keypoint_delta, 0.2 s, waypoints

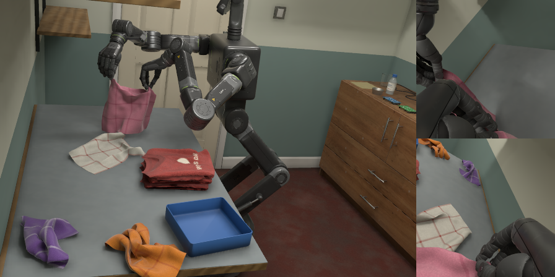R -329 537 1753, -3 98 -18, -19 -18 -97, 0, tips 20 52 120, 21 63 127, 4 44 123, -13 48 122, -28 50 109. L -176 568 1783, -10 99 2, 98 10 -19, 0, tips 16 -40 125, 21 -54 127, 4 -50 126, -13 -47 122, -28 -49 109. Base. Camera 784, 5 40 92, 99 -13 0

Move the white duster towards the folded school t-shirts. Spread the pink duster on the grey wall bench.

R500500501t498509496i499484494m500499499r500500500l500500500 L500499501t502475489i499516494m501506497r500499500l500500500 B500500500
